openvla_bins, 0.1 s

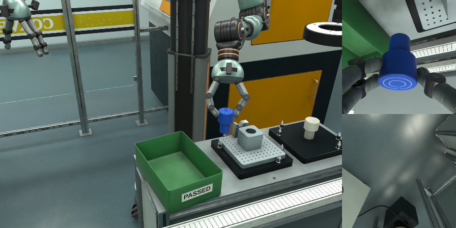R -454 -205 987, 0 88 48, 90 20 -38, 126, tips 0 -75 146, 12 74 147, -12 74 147. L 156 -5 900, -5 99 -11, 100 4 -8, 36, tips 0 26 144, 12 -26 146, -12 -27 146. Camera 602, 0 -88 -48

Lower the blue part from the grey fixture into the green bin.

128 128 128 128 128 128 255 128 128 128 128 128 128 128 128 128 111 134 122 128 128 128 42 128 128 128 128 128 128 128 128 128
